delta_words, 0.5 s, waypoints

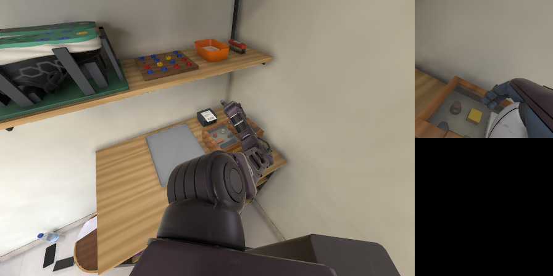R 167 551 629, -15 94 32, 89 -2 46, 68, tips 13 -1 104, 20 80 106, 5 80 105, -8 34 55, -18 33 50. Base. Head -83 49. Camera 755, 0 75 66, 100 0 0

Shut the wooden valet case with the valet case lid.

R up 12 tipaway 0 open 2t500499500i500500500m500500500r500500500l500500500
